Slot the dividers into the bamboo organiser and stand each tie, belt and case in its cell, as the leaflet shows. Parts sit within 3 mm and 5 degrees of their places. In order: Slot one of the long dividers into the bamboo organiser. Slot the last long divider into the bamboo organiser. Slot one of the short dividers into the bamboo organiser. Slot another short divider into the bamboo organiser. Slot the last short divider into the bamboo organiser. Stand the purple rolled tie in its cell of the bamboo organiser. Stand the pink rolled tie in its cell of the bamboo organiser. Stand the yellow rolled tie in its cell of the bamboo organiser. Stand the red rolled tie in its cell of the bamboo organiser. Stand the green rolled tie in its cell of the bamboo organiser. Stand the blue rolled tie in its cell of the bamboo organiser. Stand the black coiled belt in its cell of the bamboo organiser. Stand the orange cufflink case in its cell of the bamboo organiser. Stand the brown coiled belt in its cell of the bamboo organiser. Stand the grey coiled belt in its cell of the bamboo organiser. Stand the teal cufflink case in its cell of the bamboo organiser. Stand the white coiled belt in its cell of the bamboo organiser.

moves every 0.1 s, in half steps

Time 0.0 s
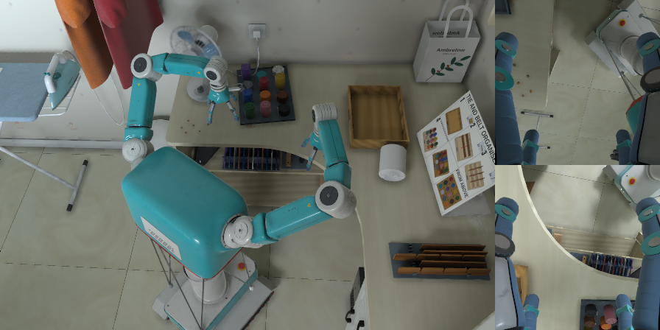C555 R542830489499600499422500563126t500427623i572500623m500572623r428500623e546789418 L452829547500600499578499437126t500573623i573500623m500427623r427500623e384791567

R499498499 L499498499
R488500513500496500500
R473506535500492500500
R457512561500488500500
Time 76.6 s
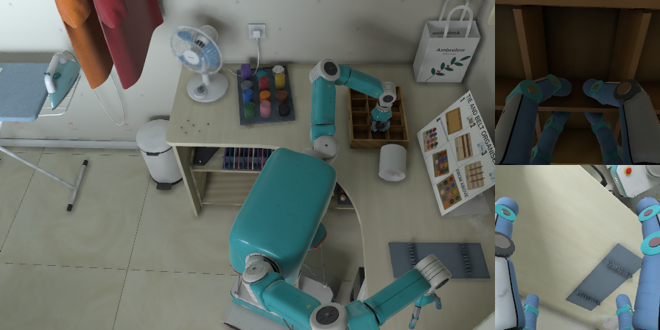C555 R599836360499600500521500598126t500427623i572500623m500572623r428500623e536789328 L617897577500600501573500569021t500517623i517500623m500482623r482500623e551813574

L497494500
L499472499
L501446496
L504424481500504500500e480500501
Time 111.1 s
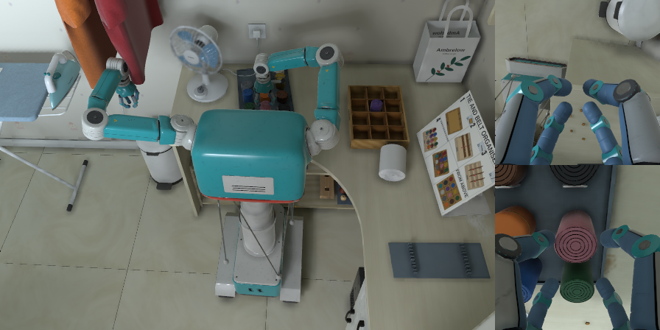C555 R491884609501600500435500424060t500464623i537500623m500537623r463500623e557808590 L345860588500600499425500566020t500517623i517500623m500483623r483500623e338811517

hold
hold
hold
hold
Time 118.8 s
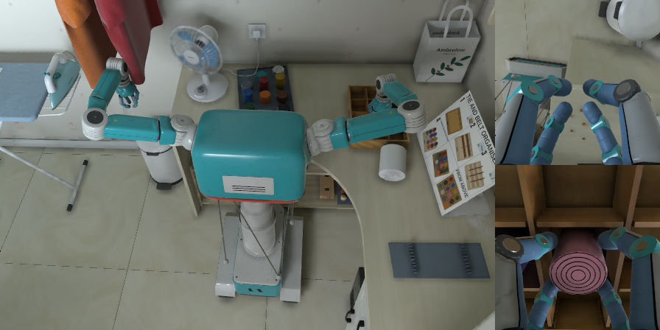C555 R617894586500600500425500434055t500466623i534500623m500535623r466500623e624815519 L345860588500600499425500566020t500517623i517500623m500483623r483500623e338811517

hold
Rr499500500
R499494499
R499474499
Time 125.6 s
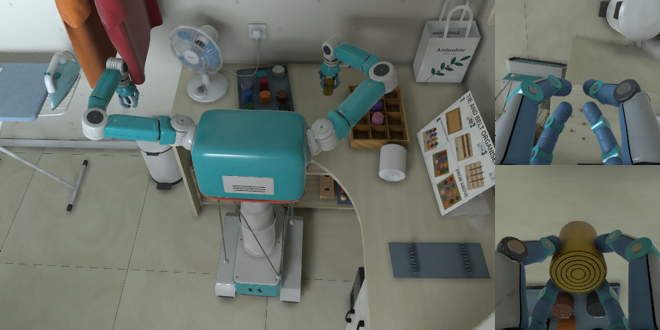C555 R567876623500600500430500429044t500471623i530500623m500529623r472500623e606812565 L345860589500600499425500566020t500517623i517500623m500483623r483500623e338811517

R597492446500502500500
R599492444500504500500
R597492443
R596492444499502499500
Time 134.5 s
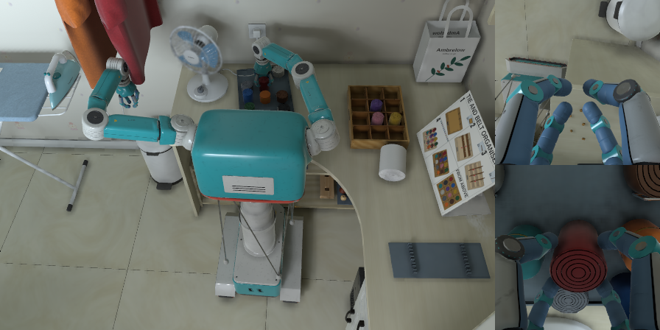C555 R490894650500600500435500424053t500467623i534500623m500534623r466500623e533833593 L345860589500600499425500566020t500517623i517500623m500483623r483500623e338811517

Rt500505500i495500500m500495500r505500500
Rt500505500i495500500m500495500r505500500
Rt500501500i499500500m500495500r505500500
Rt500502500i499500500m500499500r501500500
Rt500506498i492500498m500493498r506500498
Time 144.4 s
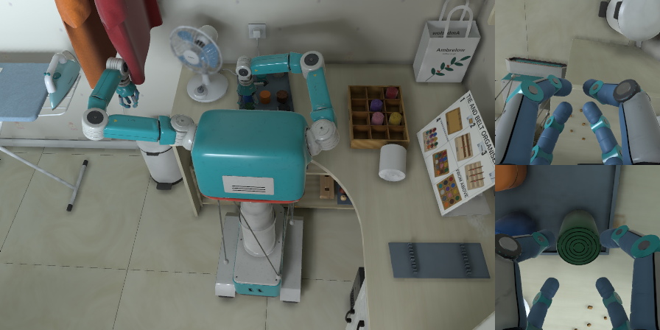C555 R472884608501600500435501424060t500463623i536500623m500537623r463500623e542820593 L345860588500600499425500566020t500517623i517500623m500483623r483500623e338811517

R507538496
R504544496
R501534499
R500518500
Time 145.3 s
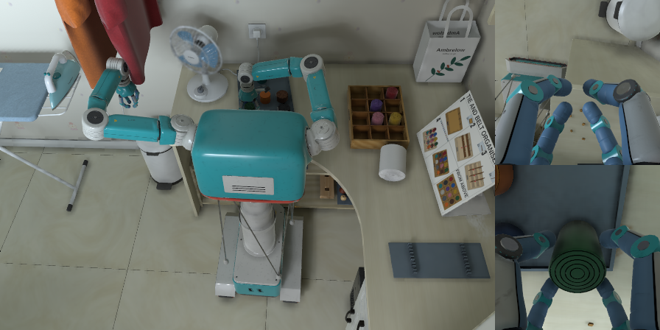C555 R473894608501600500435500424055t500466623i535500623m500535623r465500623e542825594 L345860589500600499425500566020t500517623i517500623m500483623r483500623e338811517

Rt500506500i495500500m500495500r505500500
Rt500506500i495500500m500495500r505500500
Rt500506500i495500500m500495500r505500500
Rt500501500i495500500m500495500r505500500
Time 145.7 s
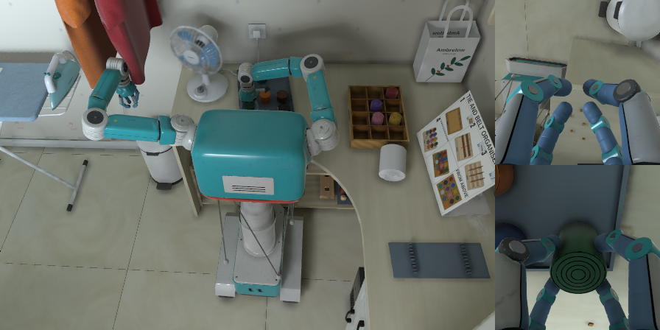C555 R473894608501600500435500424047t500470624i530500624m500531624r470500623e542825594 L345860588500600499425500566020t500517623i517500623m500483623r483500623e338811517

Rt500502500i499500500m500498500r501500500
Rt500507498i493500498m500492498r506500498
Rt500512496i486500495m500486495r513500496
Rt500514495i482500493m500481493r517500494
R500494497t500513495
R501470499
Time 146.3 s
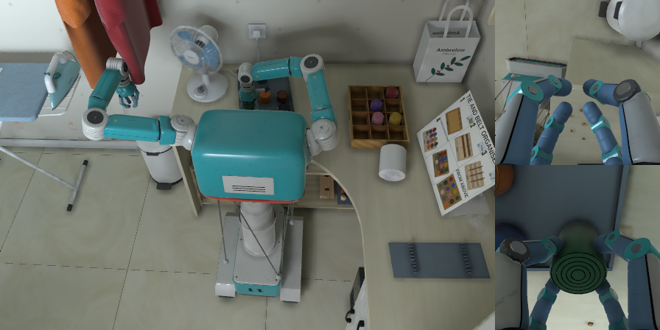C555 R474893608501600500435500424044t500472623i529500623m500530623r471500623e542825594 L345860589500600499425500566020t500517623i517500623m500483623r483500623e338811517

R507444498m500482493
R535430495
R566432491
R592452490499502501500
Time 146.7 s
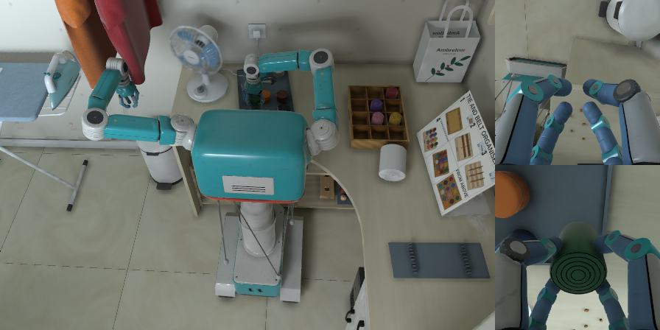C555 R483880607500600500435500424044t500472623i529500623m500530623r471500623e550817593 L345860588500600499425500566020t500517623i517500623m500483623r483500623e338811517

R606474486
R611486486500504500500
R611492486e604488468
R608494486e599490461
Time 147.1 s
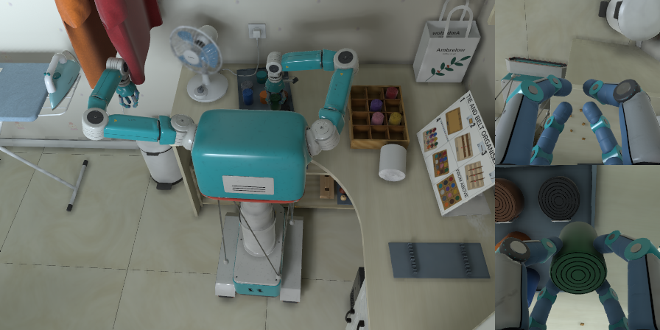C555 R507877604500600500433500426044t500472623i529500623m500530623r471500623e573814588 L345859589500600499425500566020t500517623i517500623m500483623r483500623e338811517

R608492486500502500500e596490453
R610494485e594496446
R610492485499502499500
R610492482500504497500
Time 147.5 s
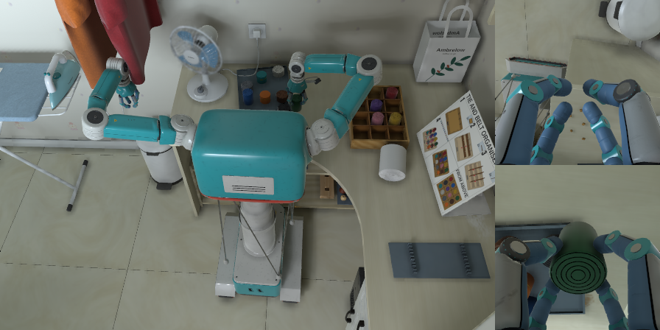C555 R528877602500600500432500427044t500472623i529500623m500530623r471500623e594813576 L345859588500600499425500566020t500517623i517500623m500483623r483500623e338811517

R610492479
R610494476500502500500
R607494474500502500500
R607492471
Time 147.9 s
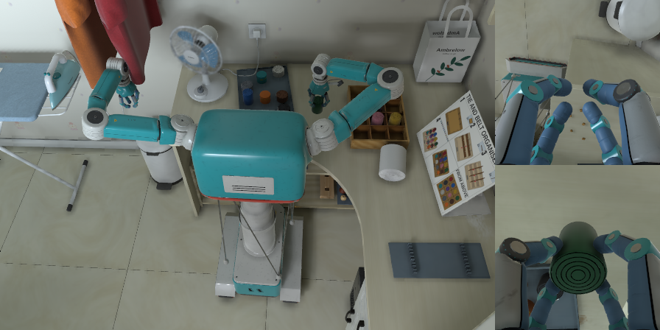C555 R554876596500600500430500428044t500472623i529500623m500530623r471500623e611813558 L345860589500600499425500566020t500517623i517500623m500483623r483500623e338811517

R607490471499502499500
R606492468499504499500
R606494465
R606494462501502499500
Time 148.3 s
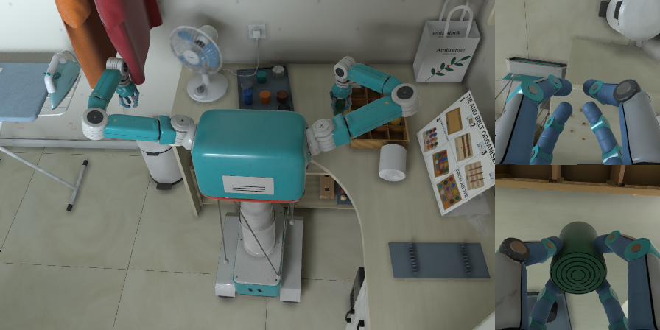C555 R577875589500600500429500430044t500472623i529500623m500530623r471500623e621813537 L345860589500600499425500566020t500517623i517500623m500483623r483500623e338811517

R605492461501502499500
R603492462500504500500
R603492460
R603494457499502499500
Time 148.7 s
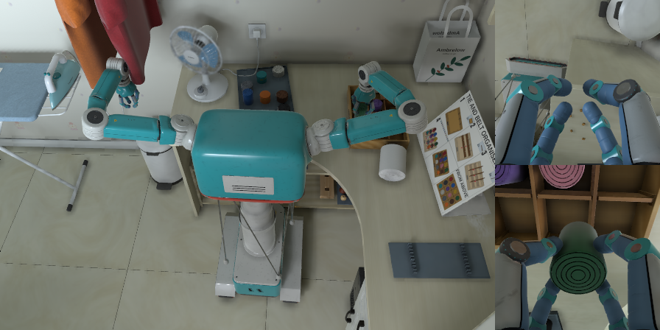C555 R596873582499600500428500431044t500472623i529500623m500530623r471500623e624812515 L345860588500600499425500566020t500517623i517500623m500483623r483500623e338811517

R602494455500502497500
R602492455e492502432
R600492454500502500500
R600492454500504500500
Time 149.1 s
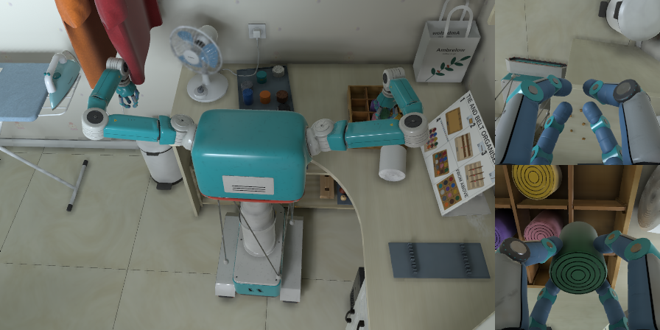C555 R621872571500600500426500432044t500472623i529500623m500530623r471500623e622812500 L345859588500600499425500566020t500517623i517500623m500483623r483500623e338811517

R595494454
R572494463
R550496476
R525496488
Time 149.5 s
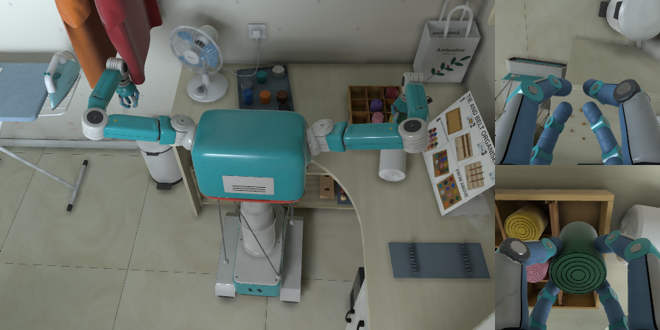C555 R635872564500600500426500433044t500472623i529500623m500530623r471500623e620811494 L345859588500600499425500566020t500517623i517500623m500483623r483500623e338811517

R508498497
R500498500
hold
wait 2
R500520500500502500500
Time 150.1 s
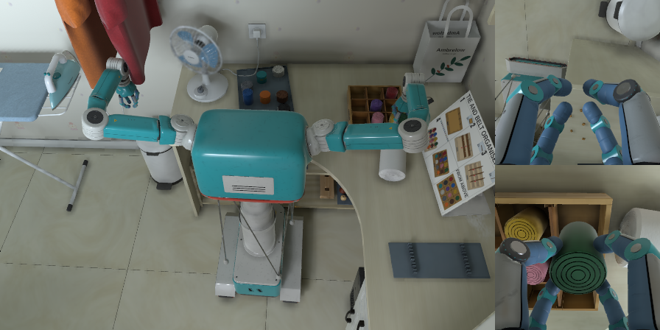C555 R635872564500600500426500433044t500472623i529500623m500530623r471500623e620811494 L345859588500600499425500566020t500517623i517500623m500483623r483500623e338811517

R499544501
R499560501
R500564500501500501500e505506513
R501562499e506510514
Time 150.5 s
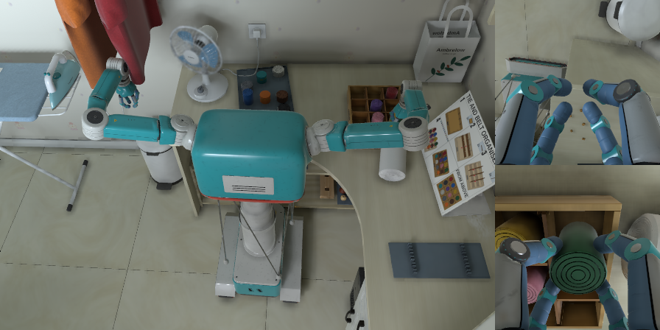C555 R635884565500600500425500434044t500472623i529500623m500530623r471500623e621812496 L345860588500600499425500566020t500517623i517500623m500483623r483500623e338811517

R500554500
R500538500
R499524499
R499510499
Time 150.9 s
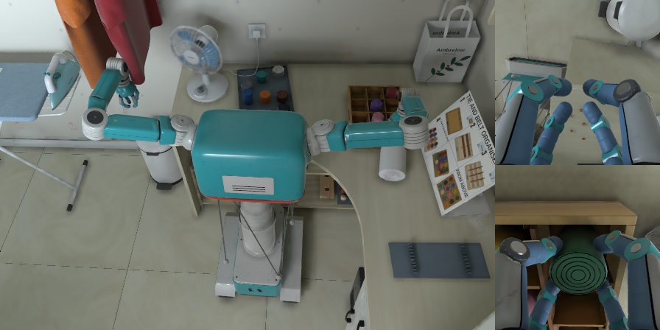C555 R635893564499600501425500434044t500472623i529500623m500530623r471500623e622812499 L345859588500600499425500566020t500517623i517500623m500483623r483500623e338811517

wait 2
Rt500506498i492500498m500491498r509500498
Rt500499500i499500500m500499500r501500500
Rt500499500i501500500m500501500r499500500
Rt500498500i502500500m500503500r497500500
Rt500497500i503500500m500504500r496500500
Rt500492500i507500500m500507500r493500500
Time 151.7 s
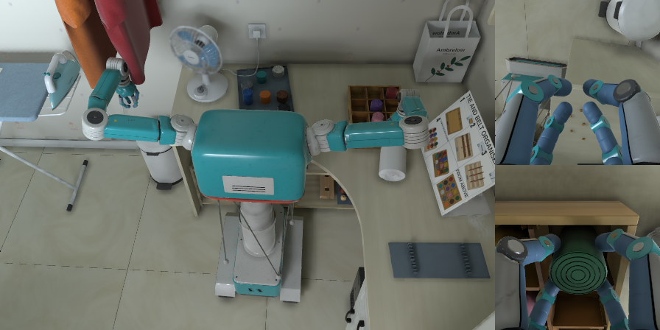C555 R635893564499600501425500434050t500469624i532500623m500533624r468500623e622812499 L345860588500600499425500566020t500517623i517500623m500483623r483500623e338811517

Rt500494500i506500500m500504500r495500500
Ri503500500
Ri501500500
hold
R500486500
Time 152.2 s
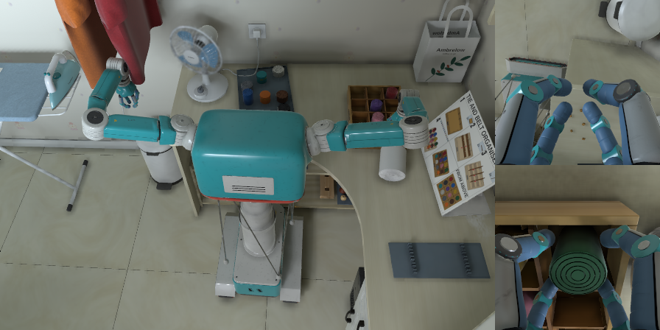C555 R635893564499600501425500434060t500463624i537500623m500536624r464500623e622812499 L345859588500600499425500566020t500517623i517500623m500483623r483500623e338811517

R500462500
R480448506500502500500
R446450520
R418464533499504501500
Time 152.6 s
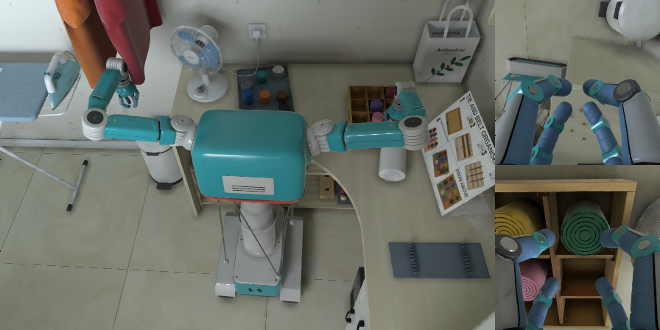C555 R627884567500600501424500435060t500463624i537500623m500536624r463500623e621812497 L345859588500600499425500566020t500517623i517500623m500483623r483500623e338811517

R407482539499504501500
R401492539500504500500
R397494540500504500500
R398496542501506501500
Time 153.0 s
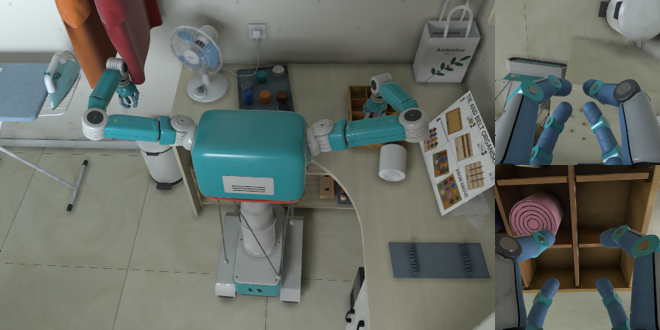C555 R606882576500600500422500437060t500463624i537500623m500536624r463500623e623812506 L345859588500600499425500566020t500517623i517500623m500483623r483500623e338811517

R398496542
R398496542500504500500
R398496539499506501500
R397496540e491498595
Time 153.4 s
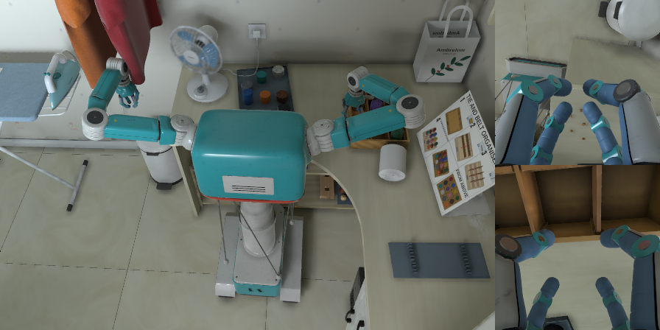C555 R584882585499600500420500440060t500463624i537500623m500536624r463500623e624814524 L345860588500600499425500566020t500517623i517500623m500483623r483500623e338811517

R398494539501504501500e481496600
R400494540500506500500
R398496539
R398496542500504500500
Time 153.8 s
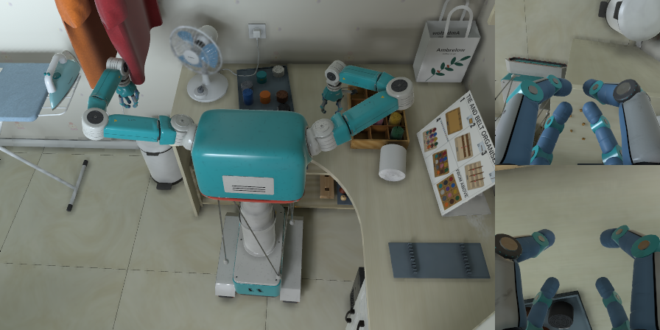C555 R562881594500600500418500442060t500463624i537500623m500536624r463500623e618814546 L345859588500600499425500566020t500517623i517500623m500483623r483500623e338811517

R397496540501504501500
R398496539501506501500e440500594
R400494540e431496589
R400494540500504500500e425500583
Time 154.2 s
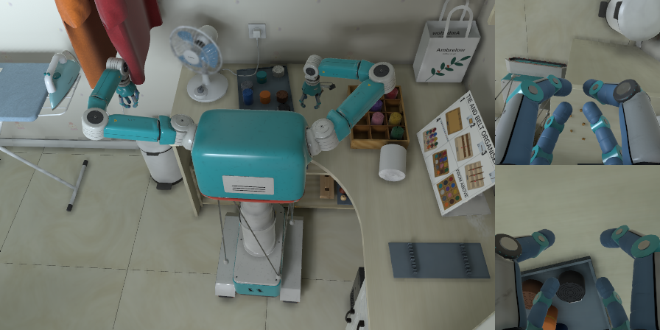C555 R541881603500600500416500445060t500463624i537500623m500536624r463500623e605814567 L345860588500600499425500566020t500517623i517500623m500483623r483500623e338811517

R398496539500504500500e421502576
R398496539501506501500e413502570
R398494539501506501500
R398494539500504500500
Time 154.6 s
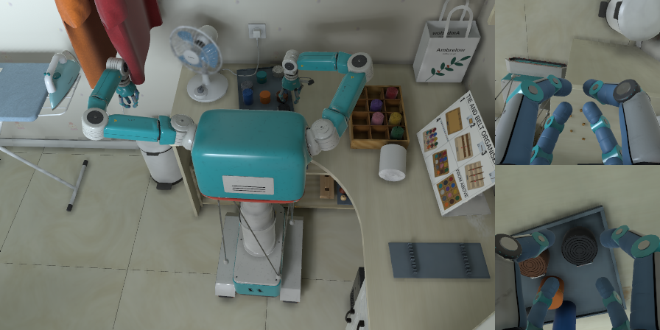C555 R522881610500600500414500448060t500463624i537500623m500536624r463500623e587814582 L345859588500600499425500566020t500517623i517500623m500483623r483500623e338811517

R400494540500504500500
R401496539500504500500
R401496539501504501500
R398496539501504501500
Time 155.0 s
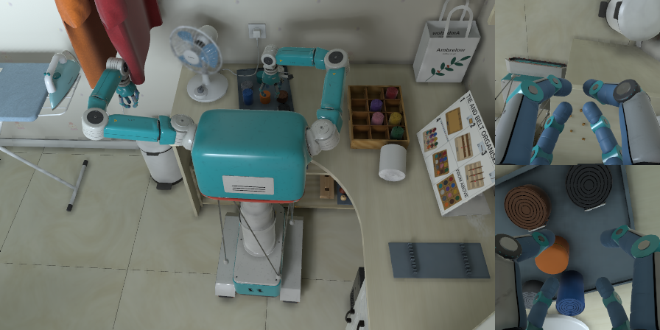C555 R497880620500600500413500451060t500463624i537500623m500536624r463500623e565816591 L345860589500600499425500566020t500517623i517500623m500483623r483500623e338811517

R398496539500504500500
R401498539500504500500
R404504539501504501500
R422514531501504501500
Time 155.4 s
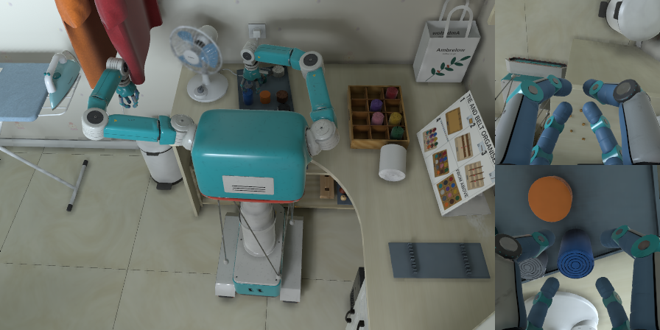C555 R478881628500600499412500453060t500463624i537500623m500536624r463500623e541820593 L345860588500600499425500566020t500517623i517500623m500483623r483500623e338811517

R448522520503504500500
R475518512
R490508505
hold
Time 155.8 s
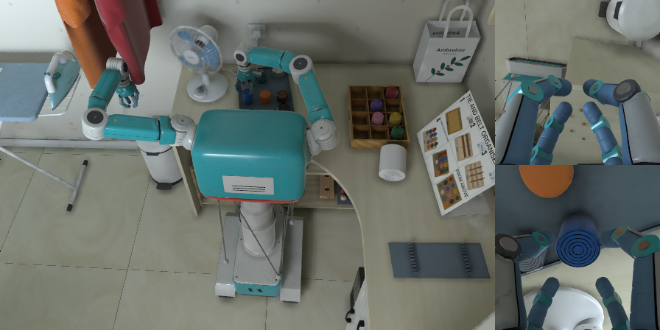C555 R471885631500600500411500455060t500463624i537500623m500536624r463500623e531824592 L345860589500600499425500566020t500517623i517500623m500483623r483500623e338811517

R501498499
hold
hold
R500518497
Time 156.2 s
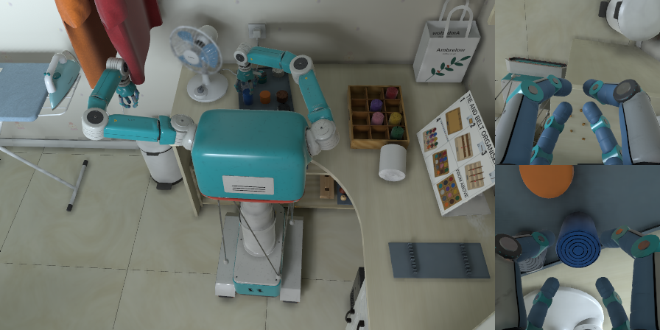C555 R471885631500600500411500455060t500463624i537500623m500536624r463500623e531824592 L345860589500600499425500566020t500517623i517500623m500483623r483500623e338811517

R500538497
R500542497
R500532500
R500518500
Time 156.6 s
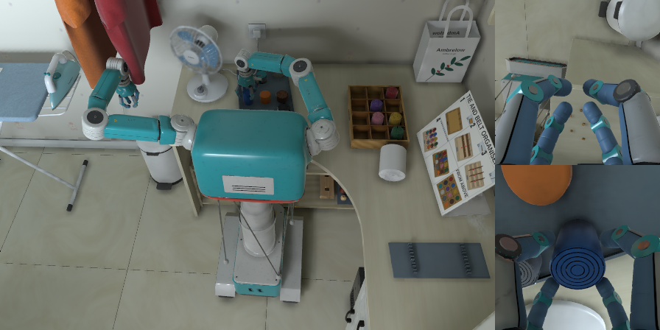C555 R471893631500600500411500455060t500463624i537500623m500536624r463500623e531828593 L345860589500600499425500566020t500517623i517500623m500483623r483500623e338811517

hold
hold
hold
Rt500506500i495500500m500494500r505500500
hold
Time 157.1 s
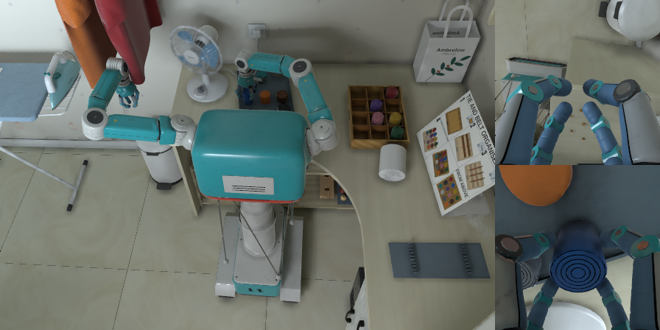C555 R471894631500600500411500455054t500466624i535500623m500534624r465500623e531829593 L345860589500600499425500566020t500517623i517500623m500483623r483500623e338811517

Rt500506500i495500500m500494500r505500500
Rt500506500i495500500m500494500r505500500
Rt500506500i495500500m500494500r505500500
Rt500501500i499500500m500499500r505500500
R500498497t500504498i497500499m500496498r502500499
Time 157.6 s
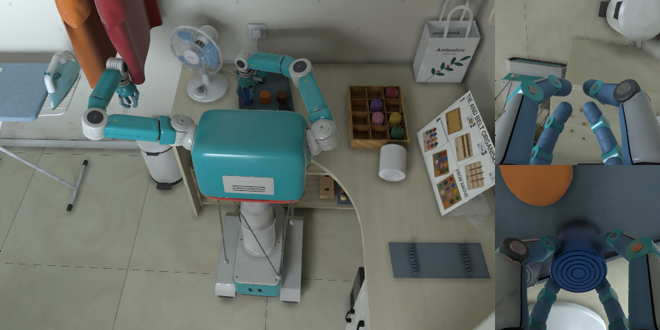C555 R471894631500600500411500455047t500470624i532500624m500531624r471500624e531829593 L345860589500600499425500566020t500517623i517500623m500483623r483500623e338811517

Rt500508497i491500497m500489496r508500497
Rt500513496i484500495m500483494r514500495
Rt500515495i481500494m500480493r517500494
R500482500t500514495
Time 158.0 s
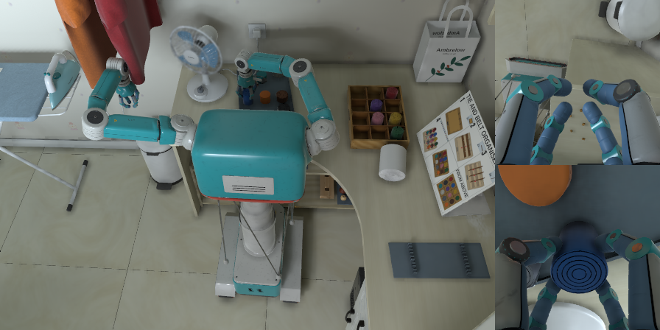C555 R471894630500600500411500455044t500472623i530500623m500530623r472500623e531829593 L345860589500600499425500566020t500517623i517500623m500483623r483500623e338811517

R501454499i482500493
R514426497
R534410493500498500500
R559414489
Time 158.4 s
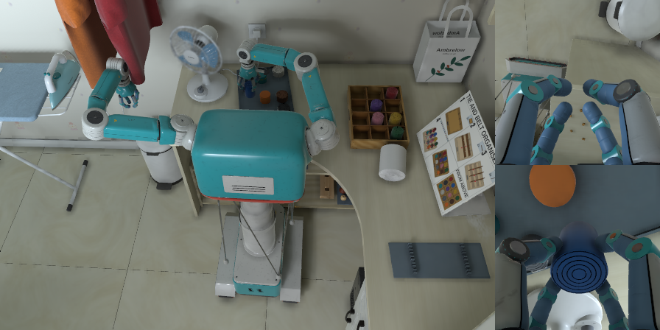C555 R476878630500600501411500454044t500472623i530500623m500530623r472500623e536821592 L345860589500600499425500566020t500517623i517500623m500483623r483500623e338811517

R586436484500496500500
R603462481500494500500
R610482482
R610494482499496499500
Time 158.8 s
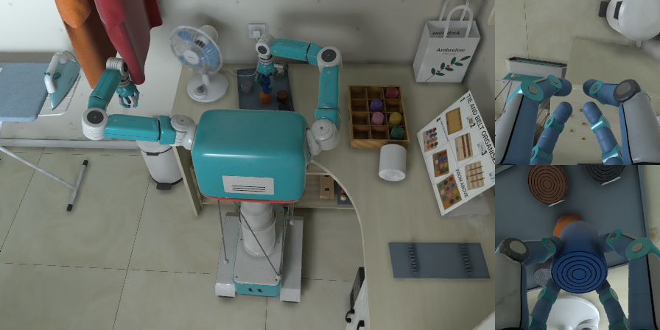C555 R498871626500600501412500452044t500472623i530500623m500530623r472500623e558814591 L345860589500600499425500566020t500517623i517500623m500483623r483500623e338811517

R613498482499494499500
R613498482499494499500
R613498482500496500500
R611498481500496500500
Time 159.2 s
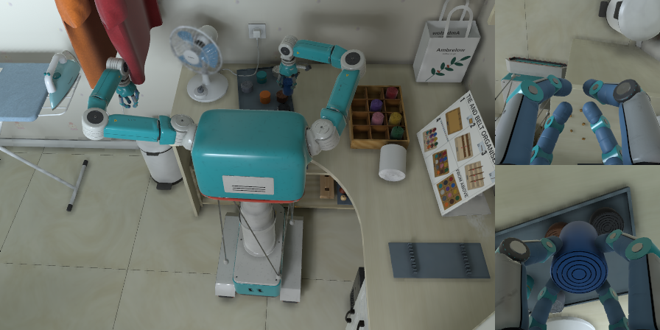C555 R522872623500600501414500448044t500472623i530500623m500530623r472500623e580813585 L345860589500600499425500566020t500517623i517500623m500483623r483500623e338811517

R611498481499494499500
R613496482499494499500
R611498483500496500500
R610498482500496500500
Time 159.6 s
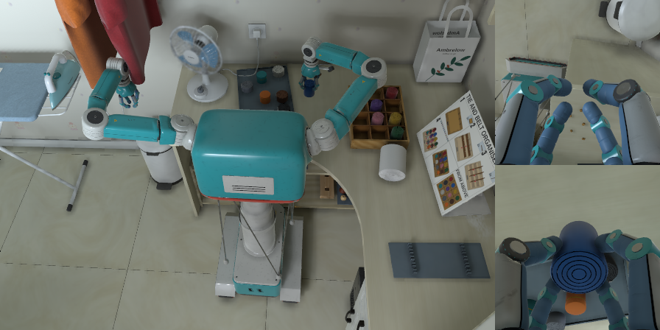C555 R546872619500600500416500445044t500472623i530500623m500530623r472500623e598814573 L345860589500600499425500566020t500517623i517500623m500483623r483500623e338811517

R611498481500494500500e563494433
R611498481i482501494m501481493r516501494e558494429
R613498482500496497500i482501494m501481493r516501494
R613498482500494497500i482501494m501481493r516501494
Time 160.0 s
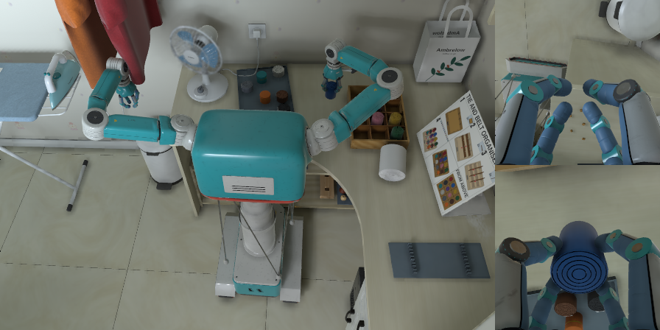C555 R570872615500600500419500442044t500472623i530500623m500530623r472500623e611814559 L345859588500600499425500566020t500517623i517500623m500483623r483500623e338811517

R613498482500494500500i482501493m501481493r516501494
R611498481500496500500i482501493m502481493r516501494
R611498481499496499500i482501493m502481493r516501494
R611498481500494497500i482501494m502481493r516501494
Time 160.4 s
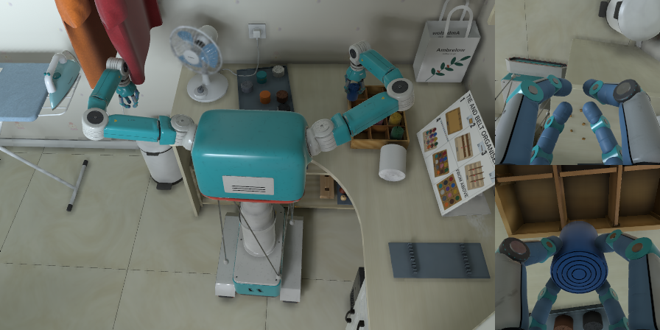C555 R594872611500600500421500439044t500472623i530500623m500530623r472500623e619815545 L345859588500600499425500566020t500517623i517500623m500483623r483500623e338811517

R613498482i482501494m502481493r516501494
R613498482500496500500i482501494m502481493r516501494
R611498481500494500500i482501493m502481493r516501494
R611498481i482501493m502481493r516501494
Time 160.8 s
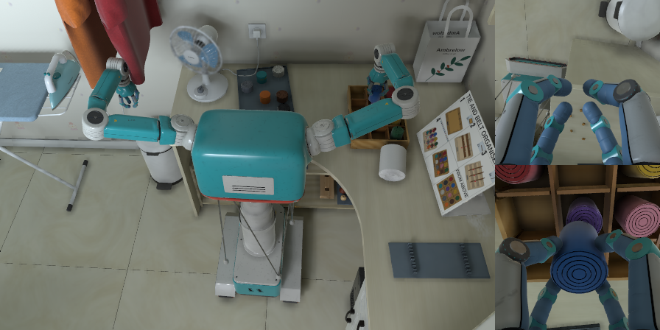C555 R618872607500600500423500436044t500472623i530500623m500530623r472500623e622816536 L345860589500600499425500566020t500517623i517500623m500483623r483500623e338811517

R610498482501496499500i482501493m502481493r516501494
R594498484500496500500i482501493m502481493r516501494
R570498486499496499500i482501494m502481493r516501494e500498497
R542498493i482501494m502481493r516501494
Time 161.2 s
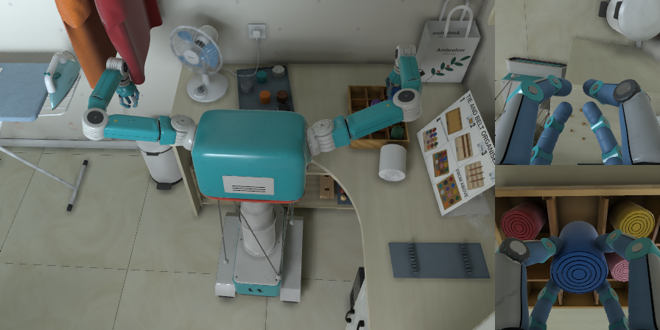C555 R636873604500600500425500434044t500472623i530500623m500530623r472500623e623816534 L345859588500600499425500566020t500517623i517500623m500483623r483500623e338811517

Ri482502493m502481493r516502494
Ri482502493m502481493r516502494
Ri482502493m502481493r516502494
Ri482502493m502481493r516502494
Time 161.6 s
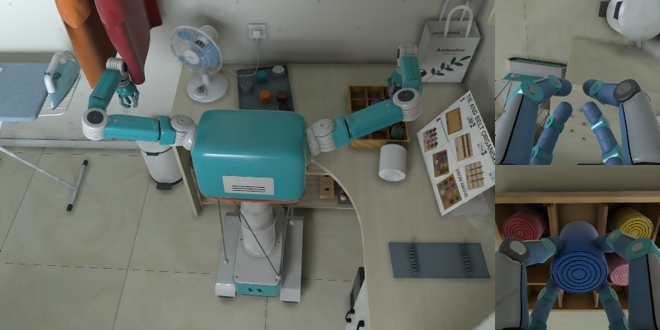C555 R637873604500600500425500434044t500472623i530500623m500530623r472500623e623816534 L345860588500600499425500566020t500517623i517500623m500483623r483500623e338811517

R501508499i482502493m502481493r516502494
R503530500501498501500i482502493m502481493r515502494
R501550501i482502493m502481493r515502494
R500560500i482502493m503481493r515502494
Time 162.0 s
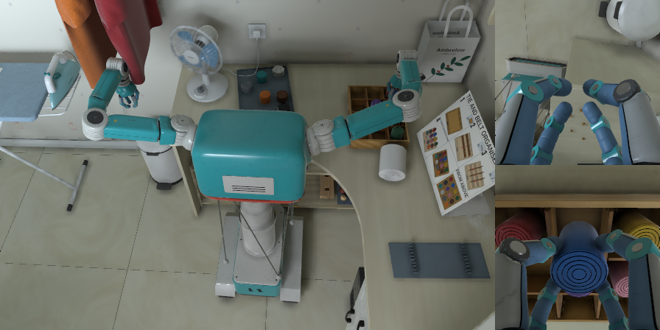C555 R637879605500600500425500433044t500472623i530500623m500530623r472500623e623818534 L345859588500600499425500566020t500517623i517500623m500483623r483500623e338811517

R500560500i482502493m503481493r515502494
R500554500i482502493m503481493r515502494
R500544500i482502493m503481493r515502494
R500530497i482502493m503481493r515502494
